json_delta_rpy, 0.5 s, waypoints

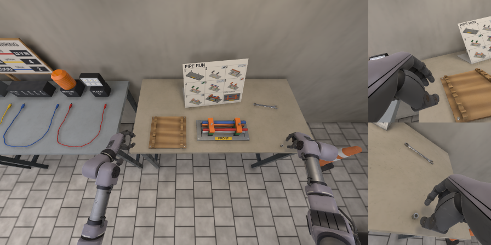R 490 -628 58, 0 1 -100, 95 -32 0, 14, tips 14 26 124, 22 66 125, 5 44 74, -11 40 66, -27 38 59. L 475 273 153, 34 -41 -84, -94 -15 -31, 26, tips 15 -26 124, 22 -67 125, 5 -68 125, -11 -40 66, -27 -37 60. Base. Head 0 63. Camera 223 0 853, 45 0 -89, 0 -100 0

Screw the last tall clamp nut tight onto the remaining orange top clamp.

{"right": {"position": {"x": 0.9, "y": 2.2, "z": -49.4}, "rotation": {"roll": -0.2, "pitch": -0.1, "yaw": -2.0}, "thumb": {"thumb_x": 0.1, "thumb_y": 0.1, "thumb_z": 0.0}, "index": {"index_x": 0.2, "index_y": -0.1, "index_z": 0.0}, "middle": {"middle_x": 0.0, "middle_y": 0.2, "middle_z": -0.6}, "ring": {"ring_x": 0.0, "ring_y": 0.0, "ring_z": 0.1}, "little": {"little_x": 0.0, "little_y": 0.0, "little_z": 0.1}}, "left": {"position": {"x": -0.1, "y": -0.1, "z": -0.1}, "rotation": {"roll": -0.1, "pitch": 0.0, "yaw": 0.0}, "thumb": {"thumb_x": 0.0, "thumb_y": -0.1, "thumb_z": 0.0}, "index": {"index_x": 0.3, "index_y": 0.0, "index_z": 0.0}, "middle": {"middle_x": 0.0, "middle_y": -0.1, "middle_z": 0.0}, "ring": {"ring_x": -0.2, "ring_y": 0.1, "ring_z": -0.8}, "little": {"little_x": 0.0, "little_y": 0.0, "little_z": 0.1}}, "base": {"forward": 0.0, "left": 0.2, "turn_left": 0.0}}
